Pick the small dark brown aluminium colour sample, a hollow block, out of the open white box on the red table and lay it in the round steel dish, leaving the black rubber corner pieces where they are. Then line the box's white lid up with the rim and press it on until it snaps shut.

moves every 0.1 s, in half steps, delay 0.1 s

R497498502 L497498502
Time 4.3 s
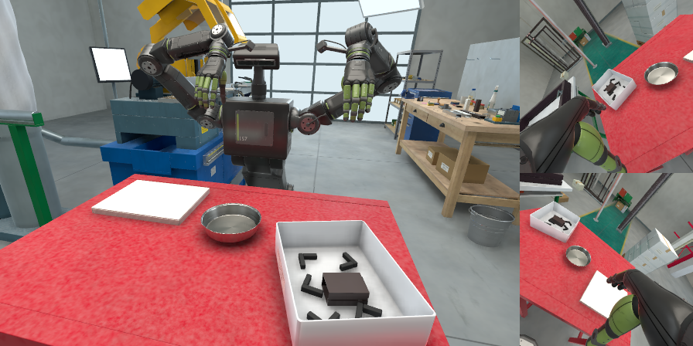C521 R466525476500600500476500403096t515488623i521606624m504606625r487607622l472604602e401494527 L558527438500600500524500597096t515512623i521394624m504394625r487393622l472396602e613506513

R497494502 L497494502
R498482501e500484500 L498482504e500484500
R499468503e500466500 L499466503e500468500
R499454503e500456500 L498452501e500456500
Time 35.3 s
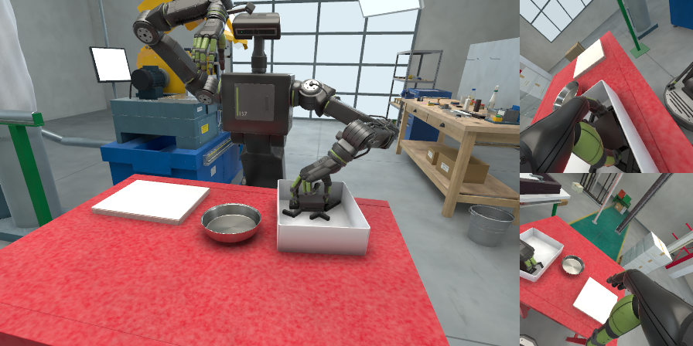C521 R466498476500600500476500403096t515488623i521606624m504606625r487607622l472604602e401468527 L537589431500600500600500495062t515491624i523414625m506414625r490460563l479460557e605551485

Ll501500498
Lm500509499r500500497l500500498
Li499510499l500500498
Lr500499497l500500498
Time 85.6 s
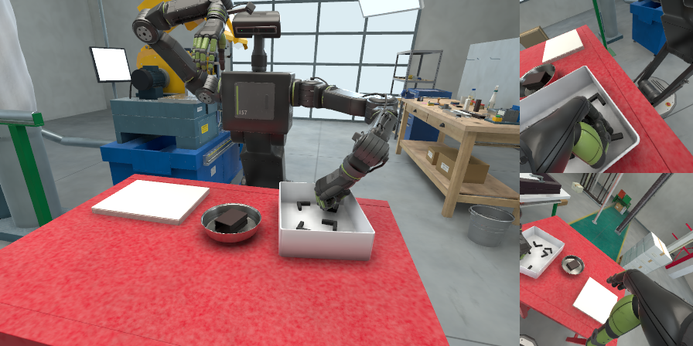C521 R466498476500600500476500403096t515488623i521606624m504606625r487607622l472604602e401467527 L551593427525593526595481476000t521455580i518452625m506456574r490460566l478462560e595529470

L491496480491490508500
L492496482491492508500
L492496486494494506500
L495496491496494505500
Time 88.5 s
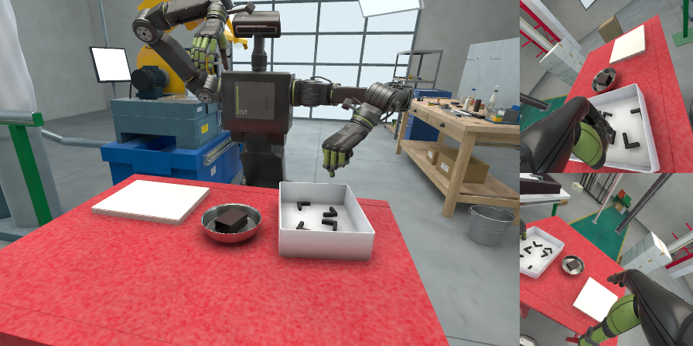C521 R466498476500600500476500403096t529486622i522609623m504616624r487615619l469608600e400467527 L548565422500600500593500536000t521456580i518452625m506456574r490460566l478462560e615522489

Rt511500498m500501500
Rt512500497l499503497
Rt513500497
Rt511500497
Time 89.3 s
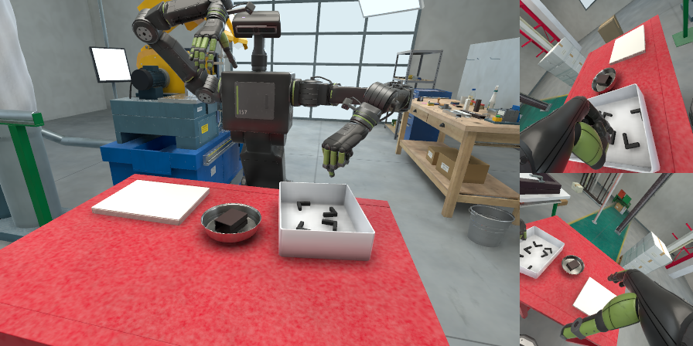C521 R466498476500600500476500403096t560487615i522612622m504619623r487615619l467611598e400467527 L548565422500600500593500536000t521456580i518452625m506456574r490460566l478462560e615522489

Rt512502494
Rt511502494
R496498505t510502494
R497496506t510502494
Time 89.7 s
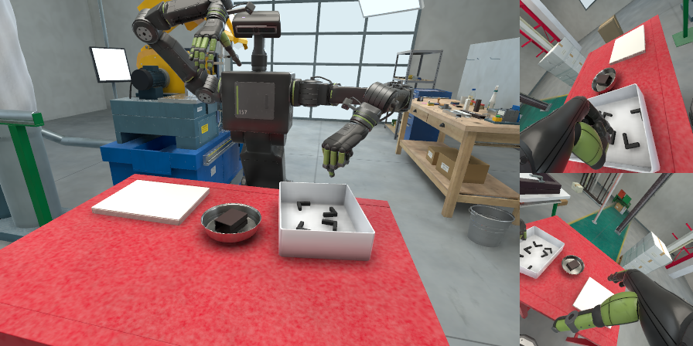C521 R466498476500600500476500403096t574489608i522612622m504619623r487615619l467611598e400467527 L548565422500600500593500536000t521456580i518452625m506456574r490460566l478462560e615522489

Rt509502494
Rt509502493l499503497
Rt510503492
Rt509503493
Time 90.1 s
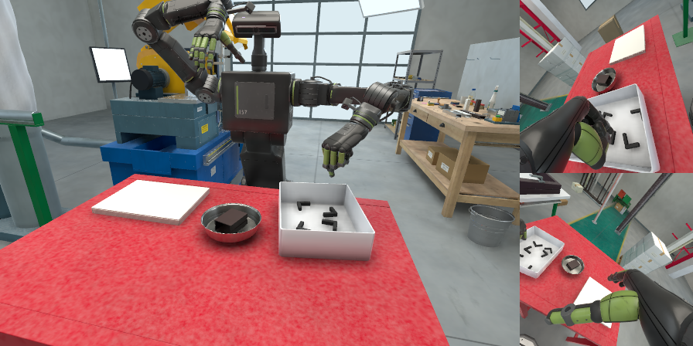C521 R466498476500600500476500403096t586492601i522612622m504619623r487615619l467611598e400467527 L548565422500600500593500536000t521456580i518452625m506456574r490460566l478462560e615522489

R498500504t508503493
R500502504502500496500t509504491
R504504507506500490500t509504491
R509508511508500482500t508504490e489510504
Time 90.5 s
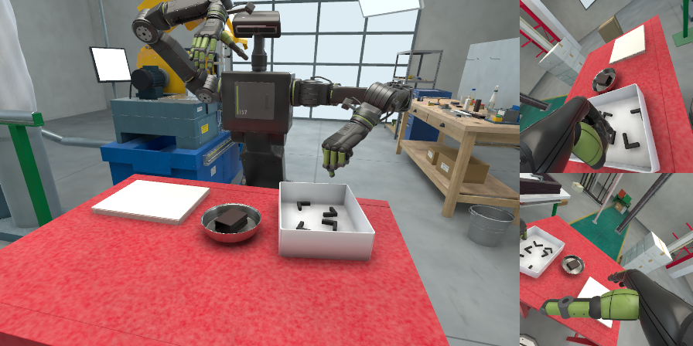C521 R466498476501600500476501403096t598496590i522612622m504619623r487615619l467611598e400467527 L548565422500600500593500536000t521456580i518452625m506456574r490460566l478462560e615522489

R513514515511502475500t508504490e483512507
R519514521514504469500t507504491e480514505
R524514526519504461500t506504492e475518505
R528512530523506452500t506505490l499503497e470524508
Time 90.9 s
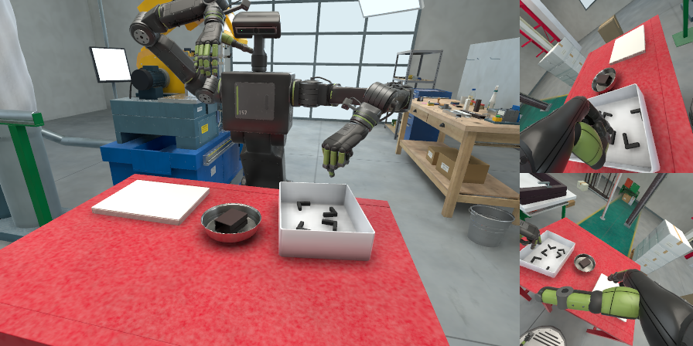C521 R470501479519598508476513404096t609501577i522612622m504619623r487616619l467611597e397470528 L548565422500600500593500536000t521456580i518452625m506456574r490460566l478462560e615522489

R533504534529510446500t506505489l499503497e466528510
R535492538533512440500t505505489l499504497e465530511
R537482537539516434500t505505490l499504497e462534515
R533468534544522429500t504504491l499504497e462536517
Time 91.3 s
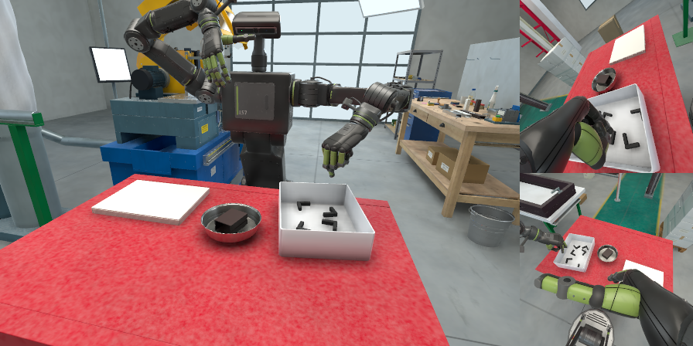C521 R479502486556579524480541411092t616508564i522612622m504619623r487616619l466613596e390475530 L548565422500600500593500536000t521456580i518452625m506456574r490460566l478462560e615522489

R527452528550526426500t503504491l499503497e459540521
R518436520556530420500t503506489l499503497e458544524
R504422507563534416500t503505489l499503496e458548526
R484414493568536413500t502504492l499503497e461550532
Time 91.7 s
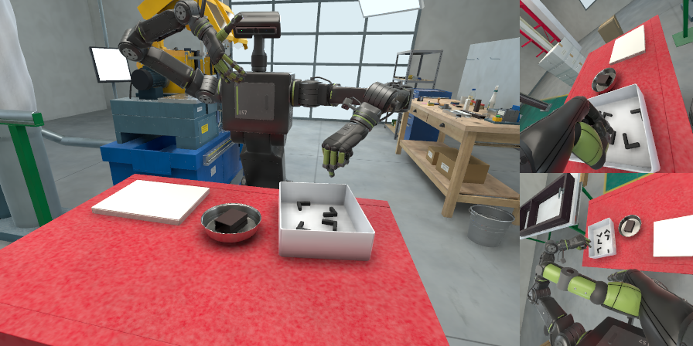C521 R487490492592526529500576435086t621514552i522612622m504619623r486616619l465618591e381483535 L548565422500600500593500536000t521456580i518452625m506456574r490460566l478462560e615522489

R463410475576538411500t501503494e461552536
R440416456582538410500l499501499e463554540
R417428439586540409500e466554542
R394450427589540410500l499502498e470556545
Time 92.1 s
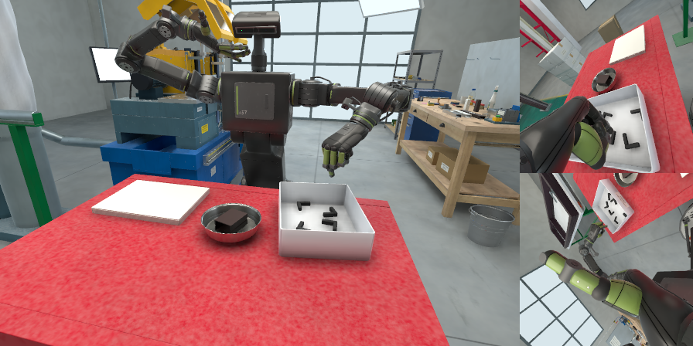C521 R480468485588453496544587477081t623519542i522612622m504619623r486616619l464621588e373494543 L548565422500600500593500536000t521456580i518452625m506456574r490460566l478462560e615522489

R374476420591540409500e473554550
R359508419593538408500e479552551
R354542426592538411500
R354576438594536410500
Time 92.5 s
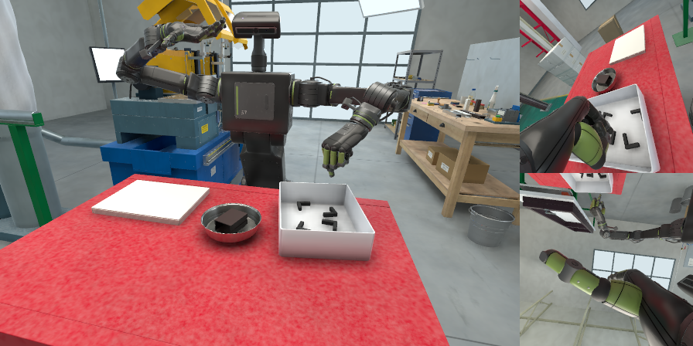C521 R452462465534434433590543504081t623519542i522612622m504619623r486616619l463622587e368505554 L548565422500600500593500536000t521456580i518452625m506456574r490460566l478462560e615522489

R361604455592534411500
R373624476589536415500
R388634497584538422500
R402638519578538430500
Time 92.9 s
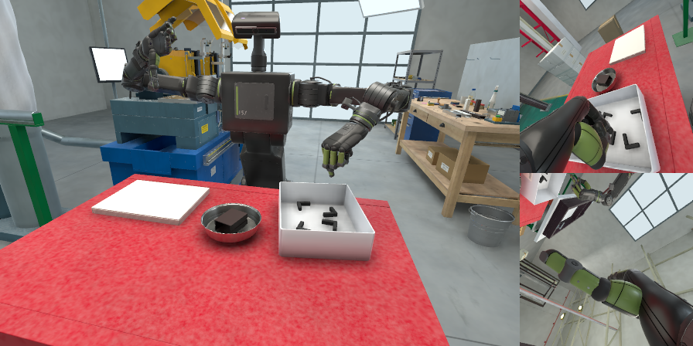C521 R419486453482490402596478485081t623519542i522612622m504619623r486616619l463622587e366515566 L548565422500600500593500536000t521456580i518452625m506456574r490460566l478462560e615522489

R422636540574536440500
R442632556571532446500
R461626568567528448500
R476614576563526453500
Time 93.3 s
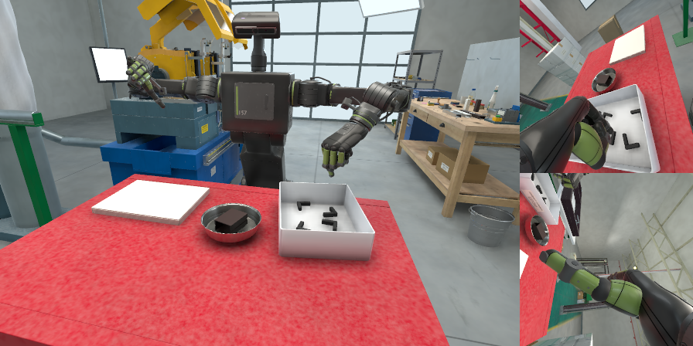C521 R400519461469555422569457442081t623519542i522612622m504619623r486616619l463622587e367523578 L548565422500600500593500536000t521456580i518452625m506456574r490460566l478462560e615522489

R492598578559520457500
R503582579553516463500
R510568575547514469500
R514554568541512472500
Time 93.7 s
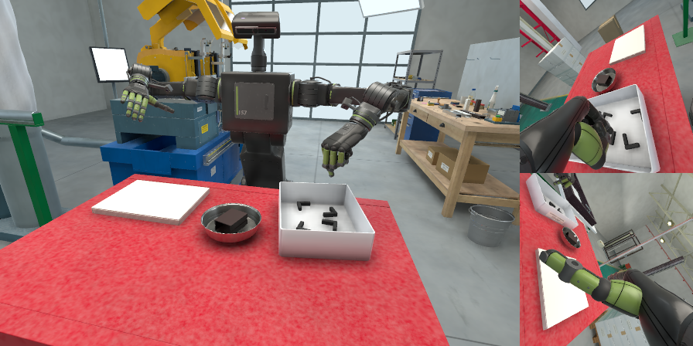C521 R398543479484590458545469416081t623519542i522612622m504619623r486616619l463622587e369527588 L548565422500600500593500536000t521456580i518452625m506456574r490460566l478462560e615522489

R516540560536508477500
R514530549527506482500e507510517
R512520537520504486500e505512509
R508510526513502490500
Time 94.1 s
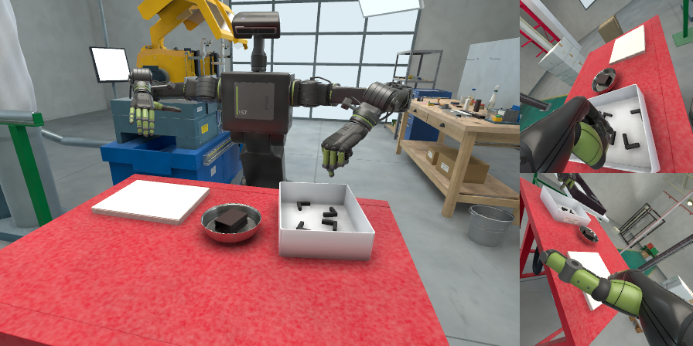C521 R402554493499599484534485407081t623519542i522612622m504619623r486616619l463622587e371529593 L548565422500600500593500536000t521456580i518452625m506456574r490460566l478462560e615522489

R503504514
R501500506502500499500
hold
R500498500
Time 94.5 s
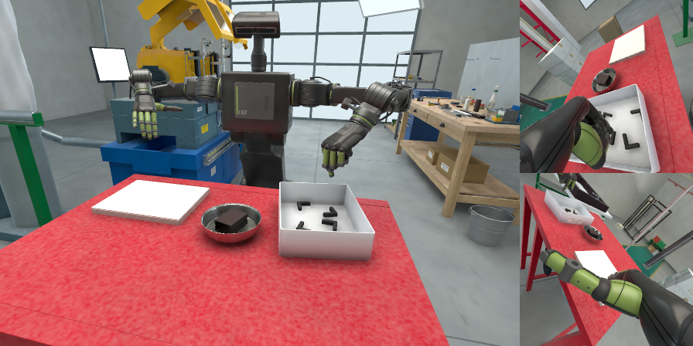C521 R403555496504599490533489406081t623519542i522612622m504619623r486616619l463622587e372530594 L548565422500600500593500536000t521456580i518452625m506456574r490460566l478462560e615522489

L501498502
R501500502 L491498500500498500500
R501506502 L470498496498494501500
R501514502 L443500493498488501500
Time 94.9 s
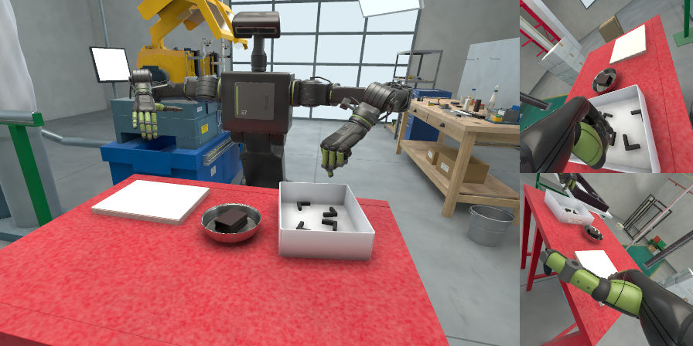C521 R403556496504599490533489406081t623519542i522612622m504619623r486616619l463622587e372530594 L547565422500600500593500537000t521456580i518452625m506456574r490460566l478462560e615522489

R501520502 L418502489498484504500
R501522502 L401500487496482505500e462488457
R499524503 L396500488496480505500
R500524504 L395498486495480503500
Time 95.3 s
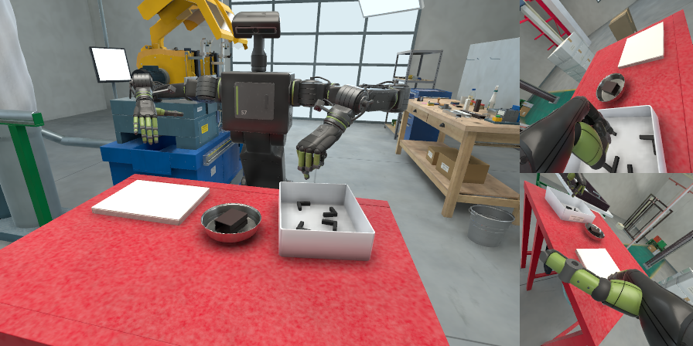C521 R403560496504599490533489406081t623519542i522612622m504619623r486616619l463622587e372530595 L528566419498600498588503548000t521456580i518452625m506456574r490460566l478462560e608521481

R502524503 L398500487496480505500
R503524501 L398500487496480505500
R503524501 L398502487496480505500
R502522503 L397500485496480505500e418490453
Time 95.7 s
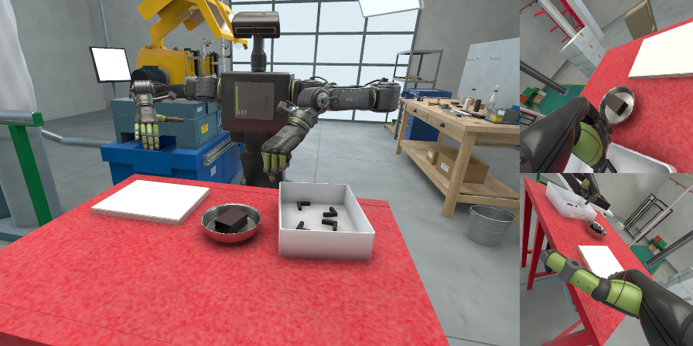C521 R403566496504599490533489406081t623519542i522612622m504619623r486616619l463622587e373530596 L505566416496600495579506560000t521456580i518452625m506456574r490460566l478462560e595519470

R502522503 L400500486496480505500e413488457
R502524503 L398498487496480505500
R503524501e500504500 L398500487496480505500
R503524501 L398502487496478505500
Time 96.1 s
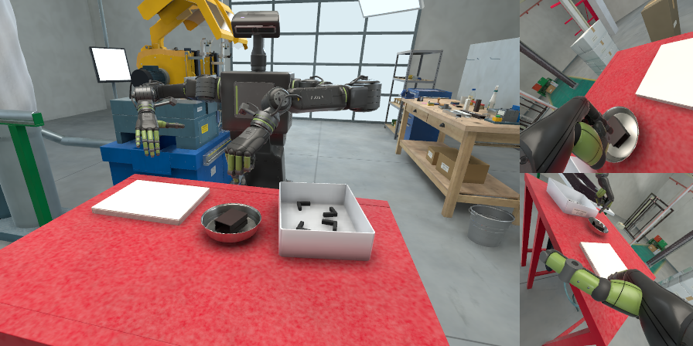C521 R403572496504599490533490406081t623519542i522612622m504619623r486616619l463622587e373530597 L482567412494600492570510571000t521456580i518452625m506456574r490460566l478462560e577517461

R503522501 L400500486496478505500
R504522502 L400498486496480505500e395500489
R504522502 L400500486496480505500e387502495
R504524502 L400504486495480503500e381504506
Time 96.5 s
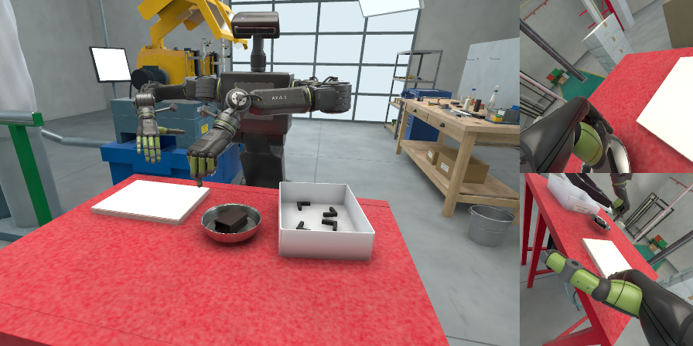C521 R403578496504599490533490406081t623519542i522612622m504619623r486616619l463622587e373530597 L459568409493599489558514581000t521456580i518452625m506456574r490460566l478462560e554518457

R504524502 L404514488495478503500
R504524502 L422532489496482505500
R503520501 L455556493
R504520500 L486570496
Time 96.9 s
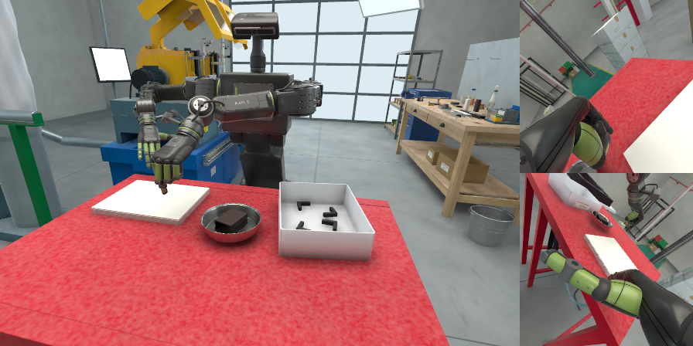C521 R403584496504599490533489406081t623519542i522612622m504619623r486616619l463622587e373531596 L439573407492599485546517587000t521456580i518452625m506456574r490460566l478462560e530521460

R507516501 L501560497
R505508501 L504538500
R502502503 L504516502
hold
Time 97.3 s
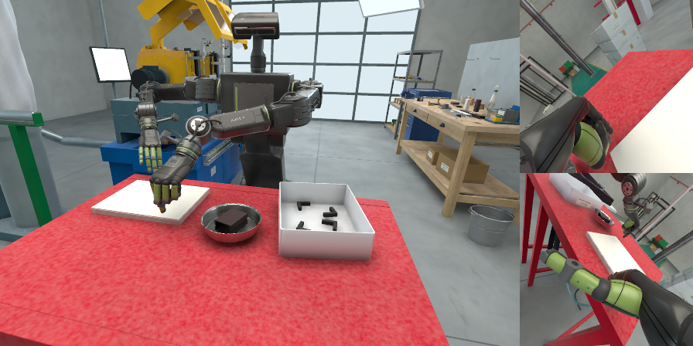C521 R404587496503599490533490406081t623519542i522612622m504619623r486616619l463622587e373530596 L438584406492599485546517587000t521456580i518452625m506456574r490460566l478462560e526529461

R501498502
hold
hold
hold
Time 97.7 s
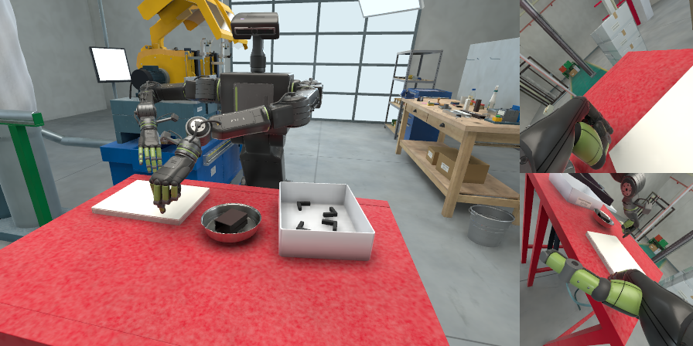C521 R403587496504599490533489406081t623519542i522612622m504619623r486616619l463622587e373530596 L438584406492598485546517587000t521456580i518452625m506456574r490460566l478462560e526529461

R506496499 L507498501
L507496501
hold
hold
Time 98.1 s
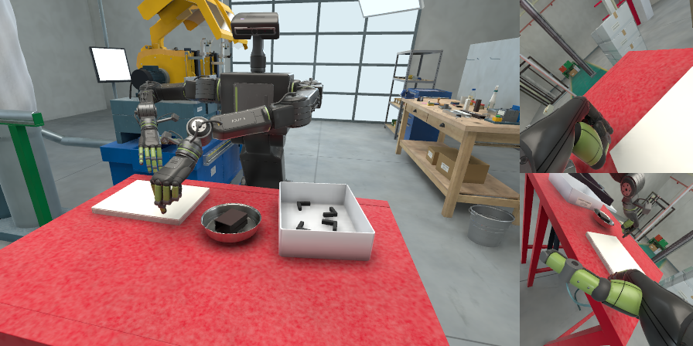C521 R404587496504599490533489406081t623519542i522612622m504619623r486616619l463622587e373530595 L439584406492598485546517587000t521456580i518452625m506456574r490460566l478462560e527529461

L503498501
hold
R504504502 L504506502
R504518502 L501520502
R502526503 L501530502e490534506
R499528503 L500532500e489540509
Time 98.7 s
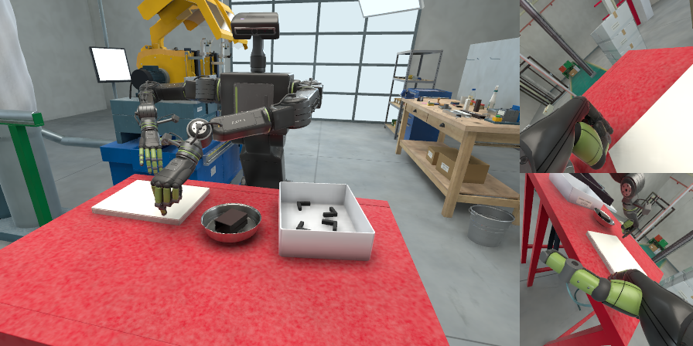C521 R404589496503599490533489406081t623519542i522612622m504619623r486616619l463622587e372530595 L439587406492598485546517587000t521456580i518452625m506456574r490460566l478462560e526531461

R501522502 L501524502
L501510502
hold
hold
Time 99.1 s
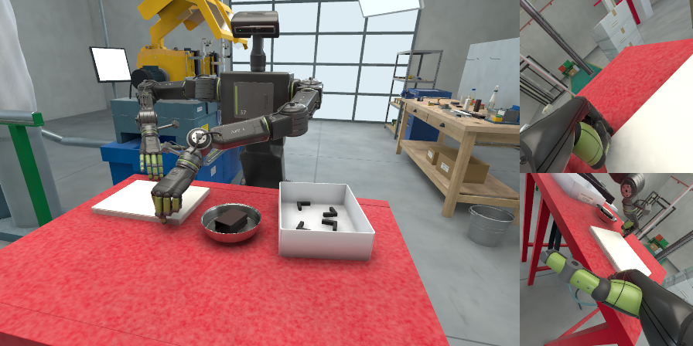C521 R404594496504599490533490406081t623519542i522612622m504619623r486616619l463622587e372528593 L438592406492599485546517587000t521456580i518452625m506456574r490460566l478462560e525536462

hold
hold
hold
R503502501 L504500502
R501506502 L502504503
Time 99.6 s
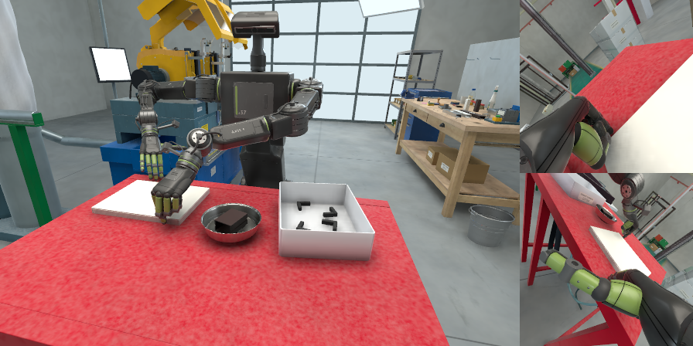C521 R404594496504599490533489406081t623519542i522612622m504619623r486616619l463622587e372528594 L438592406492598485546517587000t521456580i518452625m506456574r490460566l478462560e525536462

R501508502 L504508502
R503506501 L503508501
R503498501m500499500 L503496501
Rm501498500
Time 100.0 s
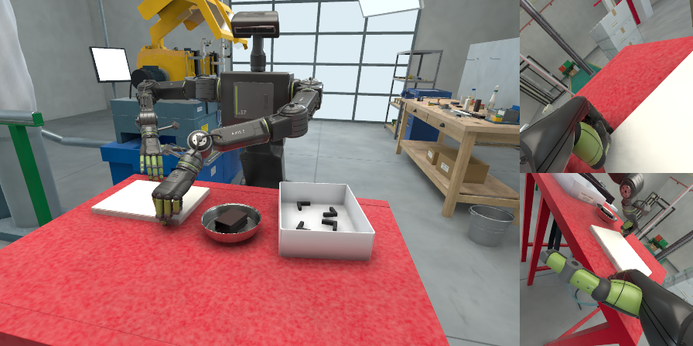C521 R403595496504599490533489406082t623519542i522612622m504619623r486616619l463622587e372528593 L438594406492598485546517587000t521456580i518452625m506456574r490460566l478462560e525537463

Rm501497501
Rm501497501
hold
Rm500497501
Rm500498502
R504498502m499498502 L502500503
L502504503
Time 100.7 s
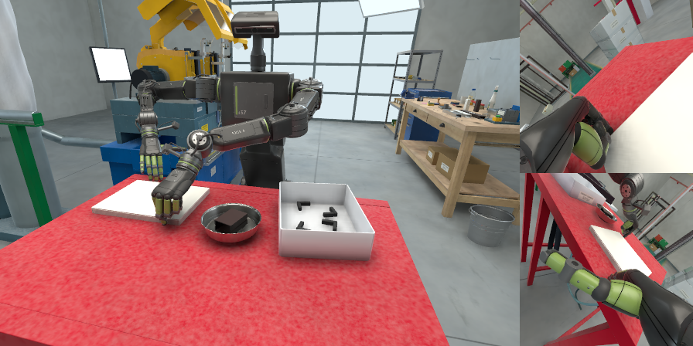C521 R403595496504599490533489406081t623519542i522612622m504618623r486616619l463622587e372528593 L438593406492598485546517587000t521456580i518452625m506456574r490460566l478462560e525537462

Rm499499500 L501508502
Rm500499500 L503508501
Rm501499499 L503508501
R503498501500500500500m502500498 L504498502
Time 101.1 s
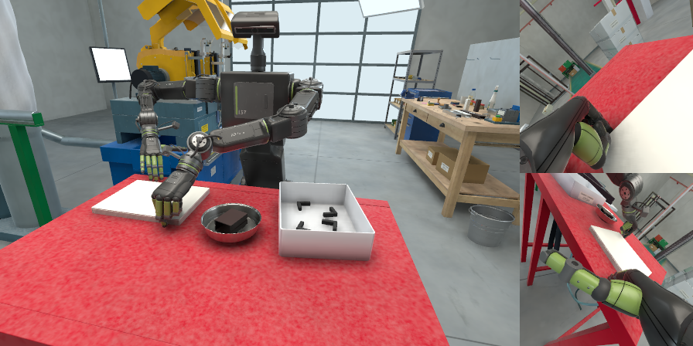C521 R404595496504599490533489406081t623519542i522612622m503618624r486616619l463622587e372528593 L438594406491598485546518587000t521456580i518452625m506456574r490460566l478462560e525538463

hold
hold
Rm500500501 L503498501
Rm499500501
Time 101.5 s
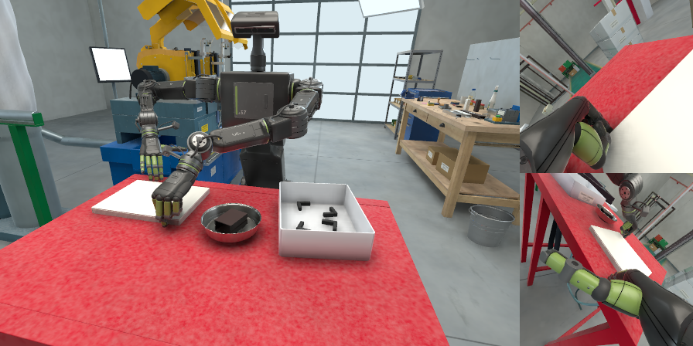C521 R404595496504599490533489406081t623519542i522612622m505618623r486616619l463622587e372528593 L438594406492598485546517587000t521456580i518452625m506456574r490460566l478462560e525538463

Rm499500501 Li499500500
R502496499m499500501 L502496503
R501494497m499500501 L504492507499498498500
R499494494 L505490513
R498494488 L507492517500500500500
R495496482501500502500 L508496514
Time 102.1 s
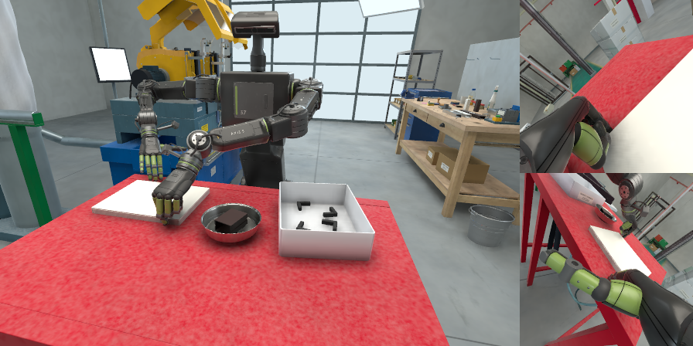C521 R403594495504599490533489406081t623519542i522612622m504619624r486616619l463622587e371528592 L438593407493598484545517587000t521456580i517452625m506456574r490460566l478462560e526537462

R488498479 L510498506
R478498473500498500500 L513498499
R469498465500496500500 L517498497
R461498456500496500500 L520498498
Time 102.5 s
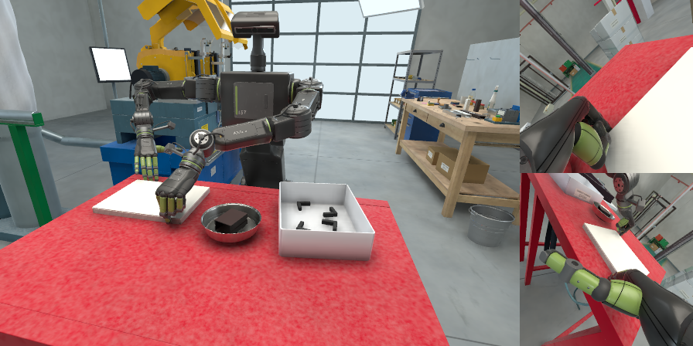C521 R400594490503599490534490406081t623519542i522612622m504618624r487615619l463622587e369527587 L440593408492598485545517587000t521456580i517452625m506456574r490460566l478462560e528537462

R458498450498496501500 L523498501
R457498449498494501500 L525498504
R460498449500494500500 L525496511
R462498450500496500500 L523496517
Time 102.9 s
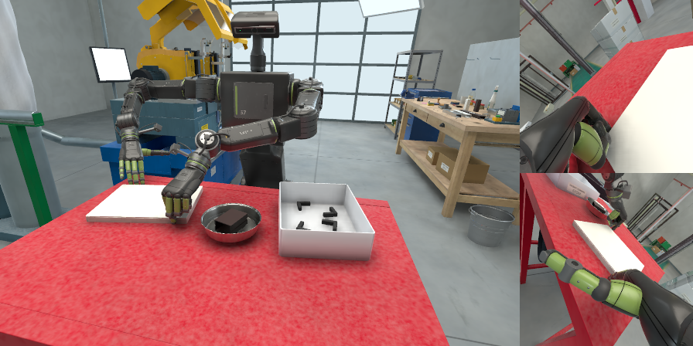C521 R390594480504599490537490408081t623519542i522612622m504618624r487615619l463622587e367525577 L444593408492598485545517587000t521456580i517452625m506456574r490460566l478462560e533537460

R466498453498496501500 L523498519
R470498455498494501500 L521498525
R472496459m501500499 L522498531e523496496
R476496463501496502500 L520498535e523492496
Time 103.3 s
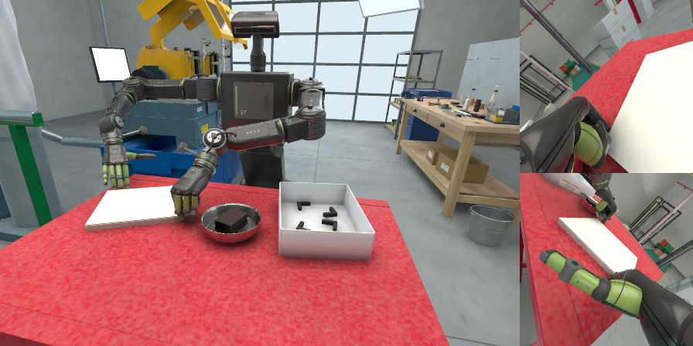C521 R382594469505599490541489409081t623519542i522612622m504618624r487615619l463622587e365523566 L449593412492598484545517587000t521456580i517452625m506456574r490460566l478462560e539538459

R482498464501494502500m501501498e504496454 L518498536i500501500
R484498463498494501500m500503498e504498454 L516498539
R485496462498494501500m500503499e505498451 L513498543
R487498461500496500500m499503500 L512498541
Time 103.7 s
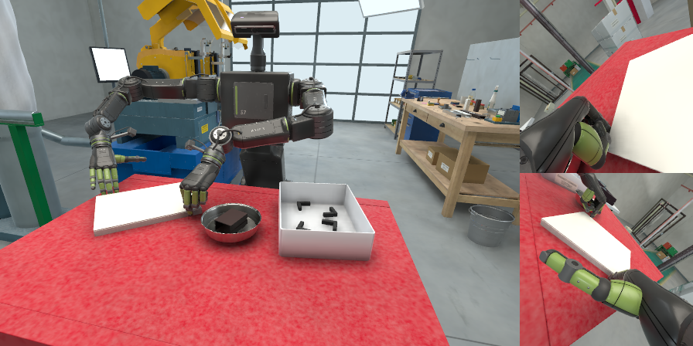C521 R377594460505599491545489411081t623519542i522612622m505618622r487615619l463622587e365523556 L453593420492598485545517587000t521456580i517452624m506456574r490460566l478462560e544537458

R489496460500496500500m499500502 L510498542
R492496461500494500500m499498503 L509498543
R494496462498494501500m500497502 L504498544
R497498463499496503500m500498500 L500498541
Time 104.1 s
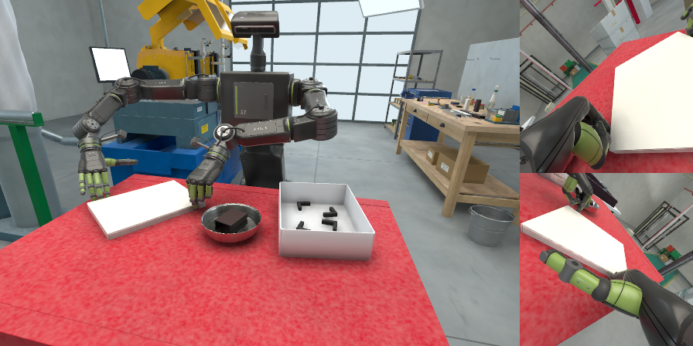C521 R374594451506599491548489413082t623519542i522612622m504619624r487615619l463622587e367523546 L455593429492598485545517587000t521456580i517452625m506456574r490460566l478462560e547538458

R498498464501496502500m501501498 L498498538
R499498470500496500500m501504497 L500498532
R500498479m501503497 L499498526i500501500
R500496488i500501500m500500499 L500498516
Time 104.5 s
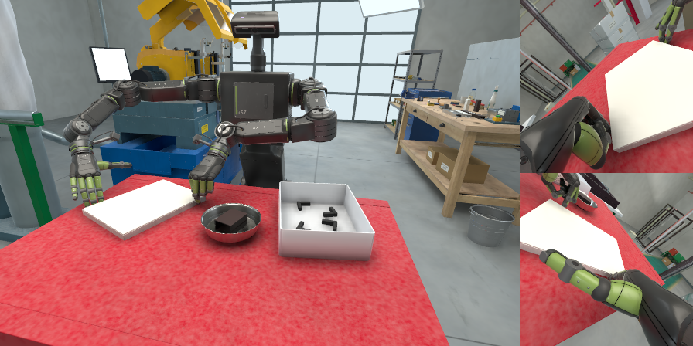C521 R373594443506599491551490415081t623519542i522611622m504619623r487615619l463622587e369525538 L454593436492599485545517587000t521456580i517452624m506456574r490460566l478462560e547539459

R499496498m500499501 L506498506
R492496507 L512498498i500499500
R488496511 L517498493
R490496510 L517498493
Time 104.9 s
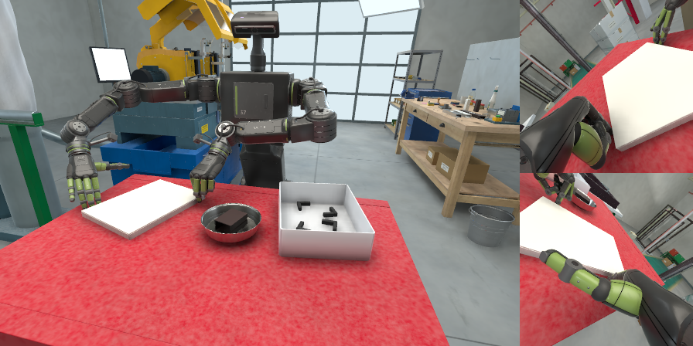C521 R372594442506599491551489415081t623519542i522610622m505619623r487615619l463622587e370526536 L455593438492599485545517587000t521456580i518454624m506456574r490460566l478462560e547539459

R495498507 Li500498501
Lt500499500i500498501
hold
R503496501 Li499499500
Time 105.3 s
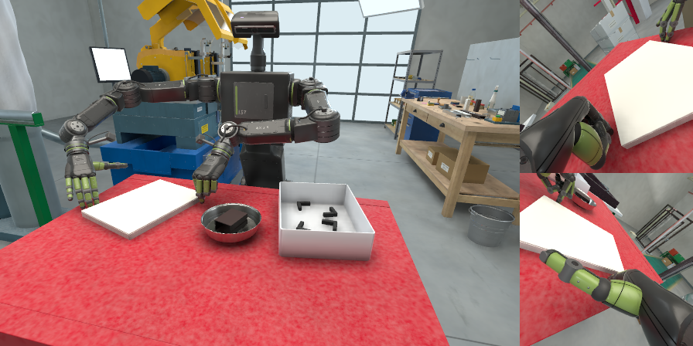C521 R370594443506599491551489415081t623519542i522610622m505619623r487615619l463622587e369526537 L457593437492599485546517587000t521456580i518453624m506456574r490460566l478462560e549539459

hold
hold
R504494502
hold
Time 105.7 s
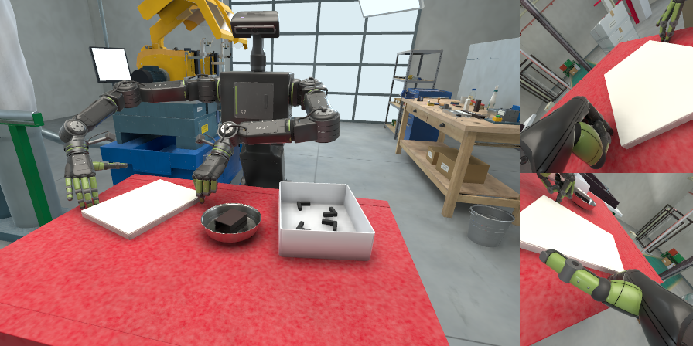C521 R370594443506599491551489415081t623519542i522610622m505619623r487615619l463622587e369526537 L457593437492599485546517587000t521456580i518454624m506456574r490460566l478462560e549539459

hold
hold
R503486501e501490495 L503488501e496488498
R505474504500498500500 L503478501
